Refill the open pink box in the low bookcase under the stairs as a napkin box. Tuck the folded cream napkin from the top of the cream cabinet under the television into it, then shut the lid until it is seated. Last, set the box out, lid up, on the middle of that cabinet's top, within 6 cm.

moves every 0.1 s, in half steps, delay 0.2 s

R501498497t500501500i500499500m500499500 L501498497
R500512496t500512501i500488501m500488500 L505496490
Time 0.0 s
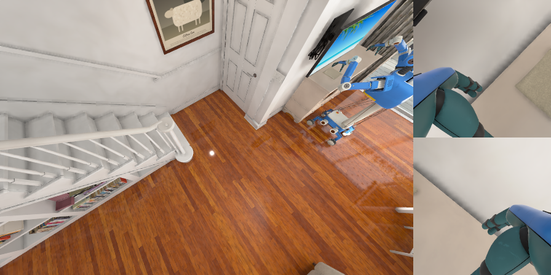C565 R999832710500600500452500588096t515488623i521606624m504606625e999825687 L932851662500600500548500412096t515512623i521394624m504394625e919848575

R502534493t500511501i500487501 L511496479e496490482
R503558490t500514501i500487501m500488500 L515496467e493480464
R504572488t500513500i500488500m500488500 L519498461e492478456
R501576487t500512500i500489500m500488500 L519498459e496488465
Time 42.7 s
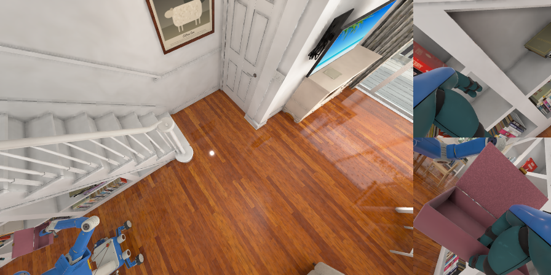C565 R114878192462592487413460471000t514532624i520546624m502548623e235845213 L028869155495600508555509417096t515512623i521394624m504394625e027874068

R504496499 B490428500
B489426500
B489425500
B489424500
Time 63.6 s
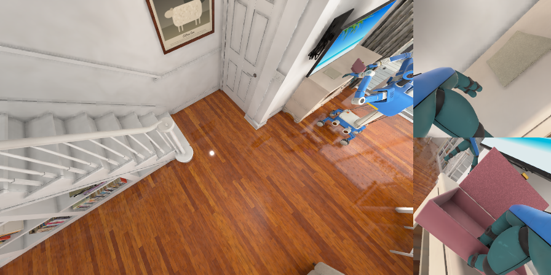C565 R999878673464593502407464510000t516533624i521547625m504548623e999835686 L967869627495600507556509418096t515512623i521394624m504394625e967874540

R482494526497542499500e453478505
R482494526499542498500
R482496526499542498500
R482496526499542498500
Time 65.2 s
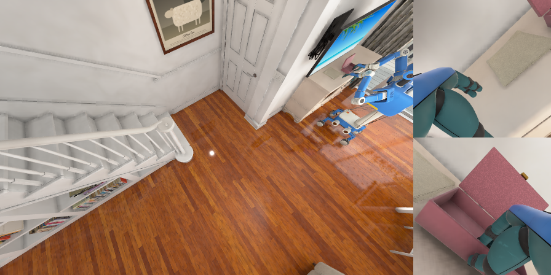C565 R999890695484596524450472582000t516533624i521547625m504548623e999830690 L967869627495600507556509418096t515512623i521394624m504394625e967874540

R504500499502500499500
hold
hold
R502496499501500502500
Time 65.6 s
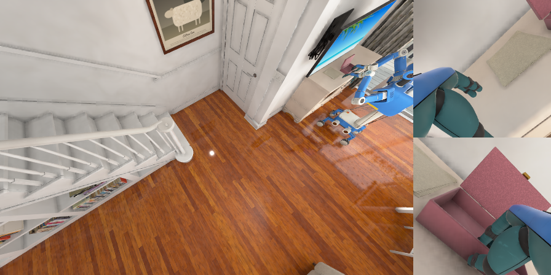C565 R999892695484596524450471582000t516533624i521547625m504548623e999830690 L967869627495600508556509418096t515512623i521394624m504394625e967874540

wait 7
R502498499500500500500t503521493i498486493m500494497
Rt501506498i499496498m500498499
Rt500499500i500501500m500501500
Rt500497500i500504501m500503500
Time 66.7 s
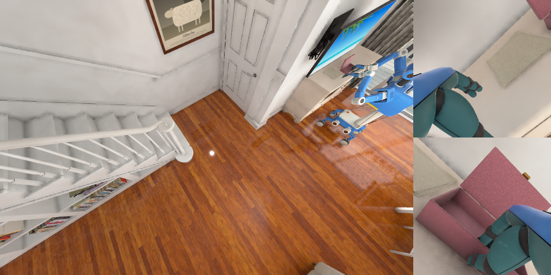C565 R999892695484596524450471582000t516532624i521547625m504548623e999830690 L967869627495600508556509418096t515512623i521394624m504394625e967874540

Rt500495500i500506500m500507500
Rt500489500i501520500m500515501
Rt500491500i500517500m500515501
Rt500499500m500511501
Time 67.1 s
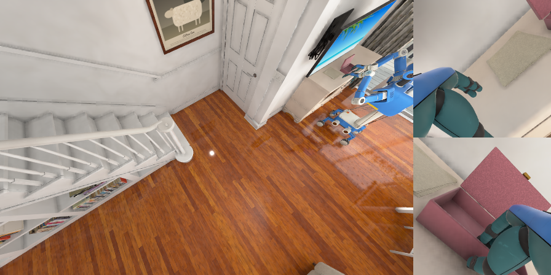C565 R999892695484596524450471582014t515526624i521555625m504556624e999830690 L967869627495600508556509418096t515512623i521394624m504394625e967874540

Rm500505501
R504496499t500504500
R504492499
R504476499
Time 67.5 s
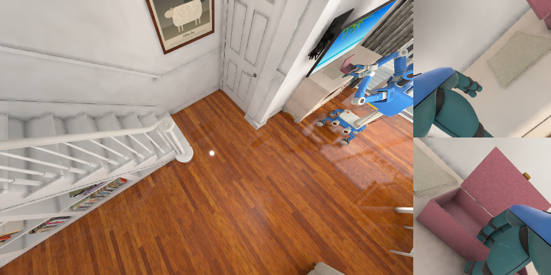C565 R999892695484596524450471582028t515525624i521567625m504567625e999830690 L967869627495600508556509418096t515512623i521394624m504394625e967874540

R504456500502500499500 L505498507
R508434499 L506500534
R516422503500498500500 L509504565497500499500
R538426516500492500500e562480488 L510508595495500498500
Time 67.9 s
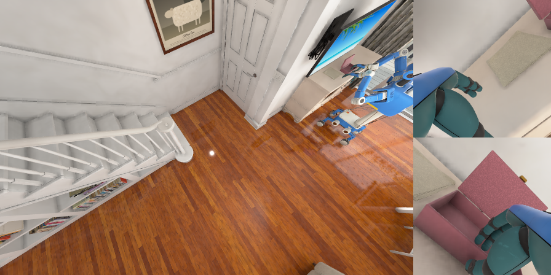C565 R999886695485596525450471581027t515526624i521568625m504567625e999827689 L967869628495600508556509418096t515512623i521394624m504394625e967874542

R561438531500484500500e593494491 L512510611495502498500
R584456541499478498500e619512494 L515510618497502497500
R597468549497474499500e631528489 L516510618497502497500
R603474553497474499500 L515510618497500497500
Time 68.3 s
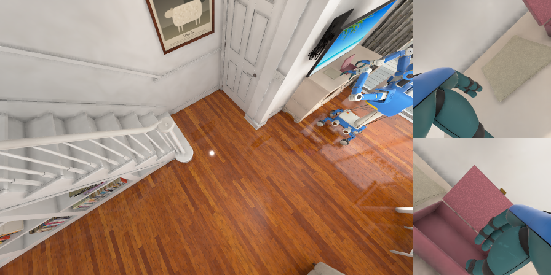C565 R999872700483596523442471576027t515526624i521568625m504567625e999826687 L968872650498600504556505417096t515512623i521394624m504394625e965873563

R601474554497474499500 L512512617497500499500
R599472553499472498500 L504520614497500499500
R596474550499474498500 L494530605497502499500
R590476545499476498500 L480542589
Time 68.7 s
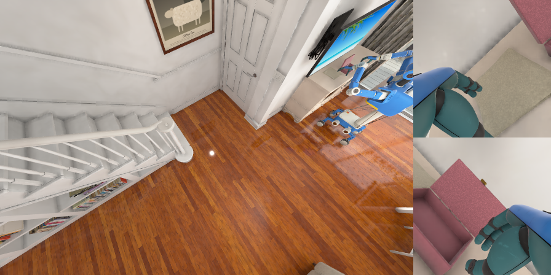C565 R999867710480596519429473565027t515526624i521568625m504567625e999834682 L971875673500600500556501417096t515512623i521394624m504394625e969872585

R579478539499478498500 L470548569
R561482533499482498500 L467546549
R544486522499488498500 L474534533
R523492511 L483518517
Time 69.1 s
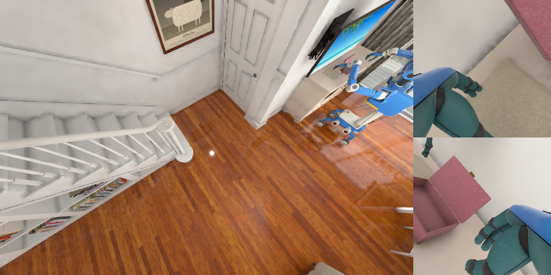C565 R999864718478596515421473554027t515526624i521568625m504567625e999840676 L967882687500600499555499416096t515512623i521394624m504394625e973874595

R509494501 L493506505
R501496497502498499500
hold
R499498498500500500500
